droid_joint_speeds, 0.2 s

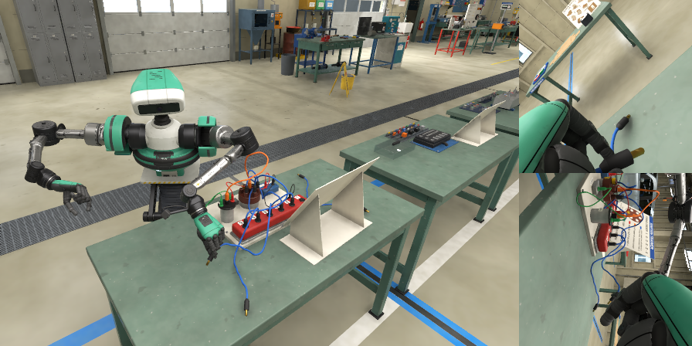R joints 46 95 -39 116 153 -52 -133, 466 -247 179, 66 40 -64, -42 90 13, 15, tips 15 26 124, 15 69 125, 6 43 74, -10 40 66, -21 39 59. L joints 123 35 -123 88 57 -74 92, 667 250 133, 13 21 -97, -82 -53 -22, 4, tips 17 -33 124, 16 -58 125, 7 -45 63, -10 -43 56, -22 -42 51. Torso joints 196. Base. Camera 1520 314 917, -87 8 -48, 8 100 4

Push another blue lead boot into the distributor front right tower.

[0.00, 0.01, 0.00, 0.00, 0.01, 0.00, -0.01, 0.84, 0.000, 0.000, 0.000, 0.000, 0.000, 0.000, 0.000, 0.000, 0.000, 0.000, 0.000, 0.000, 0.000, 0.000, 0.000, 0.34, 0.01, -0.03, 0.54, -0.01, -0.31, -0.62, 1.00, 0.000, 0.000, 0.000, 0.000, 0.000, 0.000, 0.000, 0.000, 0.000, 0.000, 0.000, 0.000, 0.000, 0.000, 0.000, 0.001, 0.000, 0.000, 0.00]
